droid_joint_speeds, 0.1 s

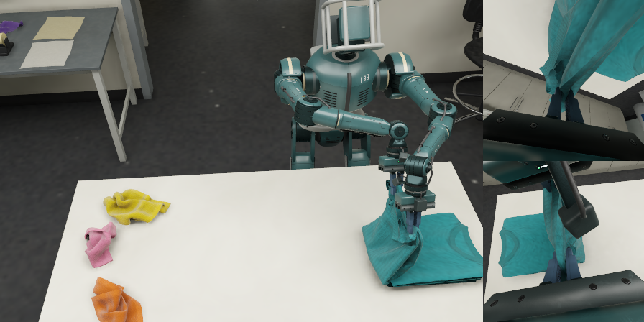R joints 107 -5 -101 76 -104 78 76, 544 102 1042, 56 -1 -83, 11 -99 8, 11. L joints 98 13 -92 50 79 -72 -133, 703 112 1042, 47 -1 -88, -12 99 -7, 9. Torso joints 383. Base. Camera 1586 -410 2281, -70 0 -71, 3 100 -4

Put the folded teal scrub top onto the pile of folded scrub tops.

[-0.11, -0.25, -0.04, -0.29, -0.04, -0.05, -0.01, 0.94, -0.09, 0.20, 0.00, 0.15, -0.04, 0.08, -0.03, 0.95, 0.000, 0.000, 0.000, 0.00]
